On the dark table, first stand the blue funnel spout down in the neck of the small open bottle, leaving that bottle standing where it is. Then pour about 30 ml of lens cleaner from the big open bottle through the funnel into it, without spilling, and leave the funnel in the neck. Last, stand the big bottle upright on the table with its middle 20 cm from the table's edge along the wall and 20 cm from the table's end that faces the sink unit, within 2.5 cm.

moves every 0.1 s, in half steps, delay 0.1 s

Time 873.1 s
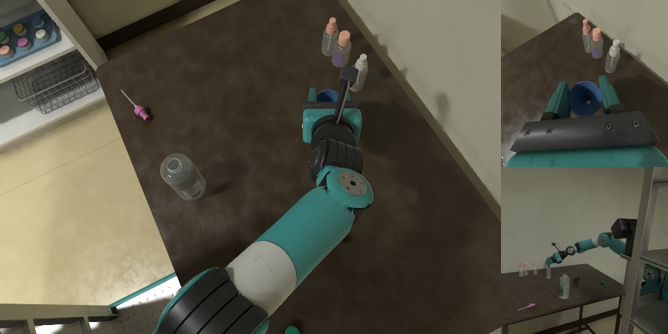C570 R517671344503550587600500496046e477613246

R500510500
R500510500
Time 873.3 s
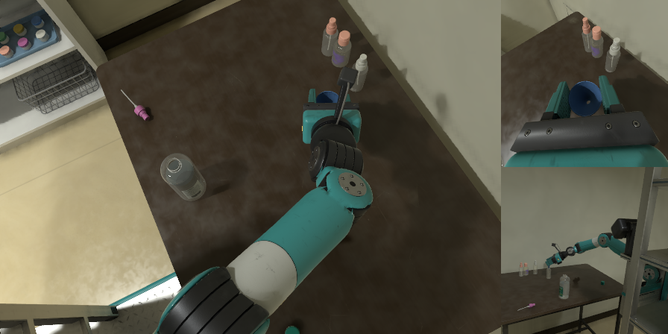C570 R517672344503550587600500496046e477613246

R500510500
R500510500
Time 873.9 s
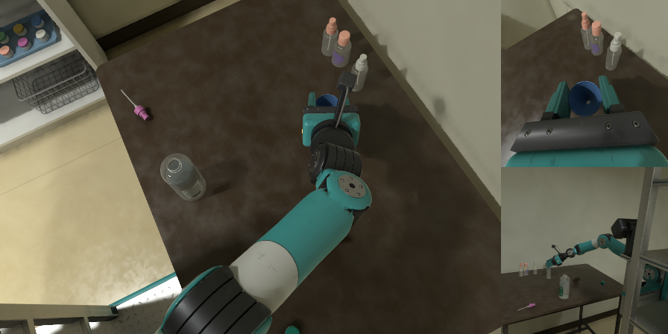C570 R517675344503550587600500496046e478615246

R500500500500500500520
hold
hold
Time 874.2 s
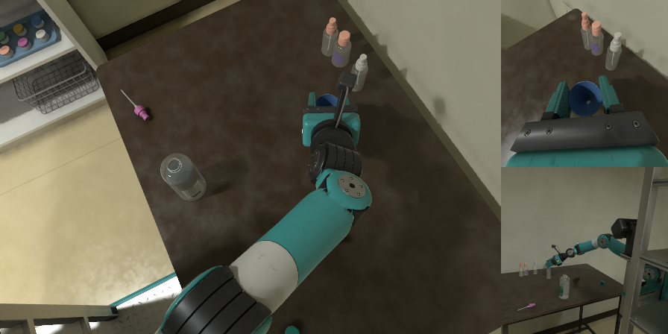C570 R517675344503550587600500496050e478615246

hold
hold
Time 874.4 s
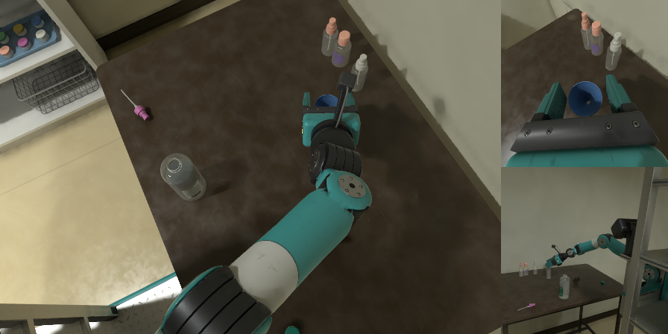C570 R517675344503550587600500496066e478615246

hold
R499486492500500500504
R497470482500500500514
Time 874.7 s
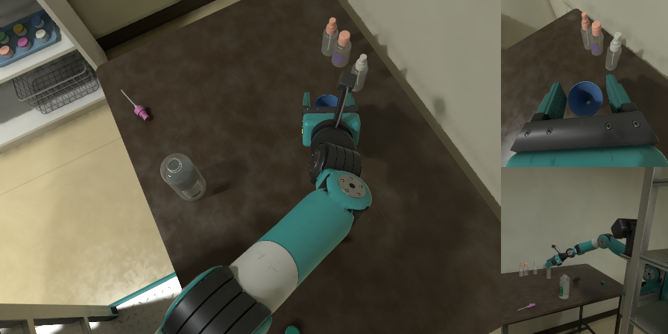C570 R517675344503550587600500496068e478615246

R493454471
R483450462500496500504
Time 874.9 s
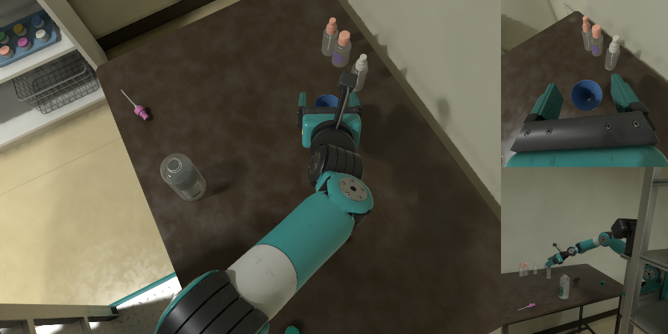C570 R517671342503550587600500496080e477611245

R457460450503488501500
R431478443505480502505
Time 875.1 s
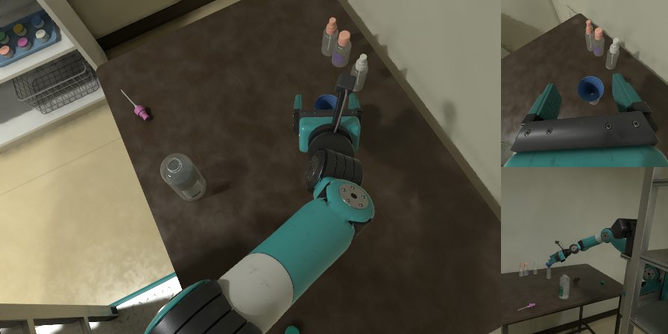C570 R514665337501549587600500498084e476605242

R415490441507474502500
R410494441507472502504
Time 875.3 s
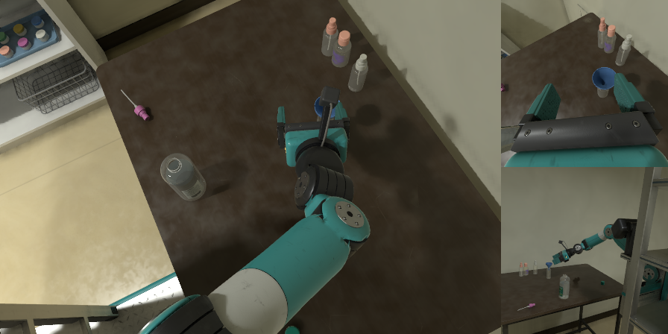C570 R506663331494547588600501507089e475598238

R410500441507472502500
R411506443505474502500
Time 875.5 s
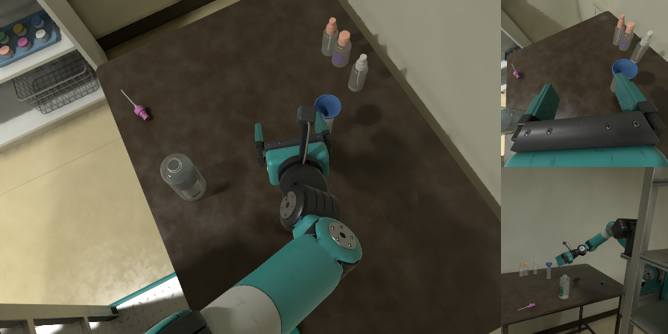C570 R496663324485545588599501517093e474593235

R413514442506474504500
R410520441508472503500
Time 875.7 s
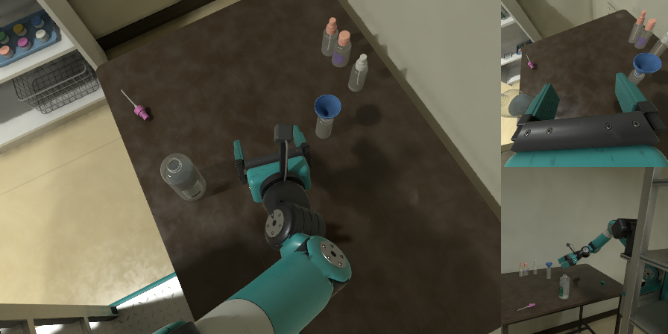C570 R486664318476543587597501526093e473591232

R413528442507474502500
R413532444507474502500
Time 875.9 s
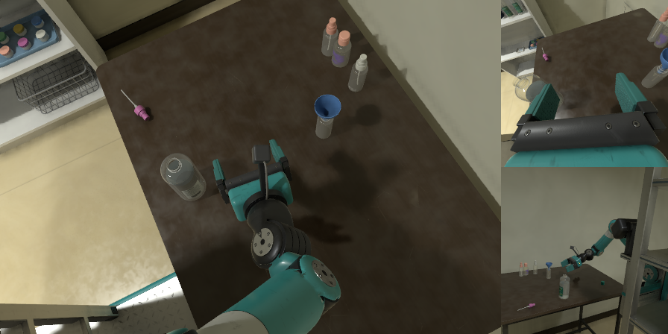C570 R477666311468540586594501535093e473590231

R413536442506474504500
R418536449506474504500
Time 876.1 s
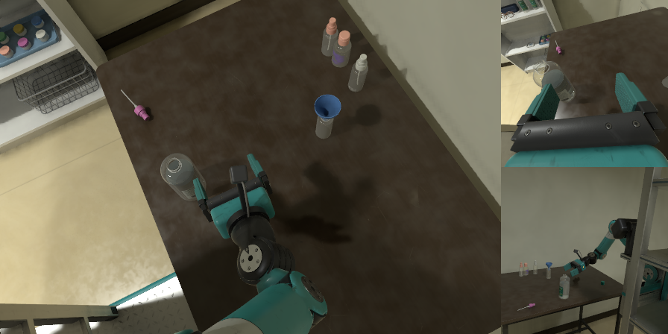C570 R467670305460537584590500543093e474590231

R428534470505480502500
R444532494503486501500
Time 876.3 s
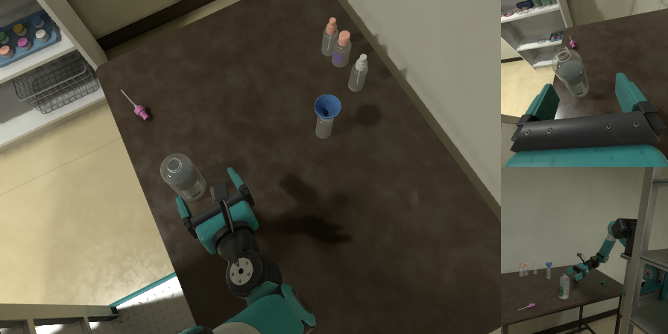C570 R459673300452535581586500551093e476593231

R465526509
R482516514
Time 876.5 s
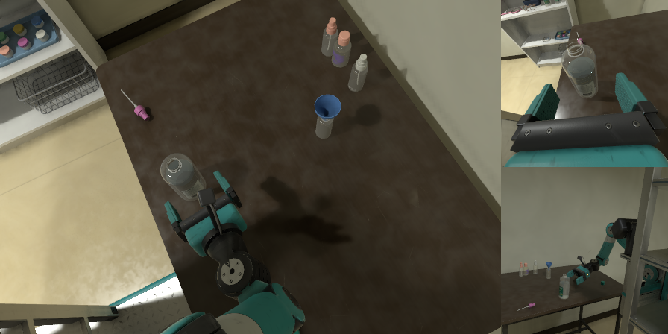C570 R453677300449534579584500554093e476595234

R491508510
hold
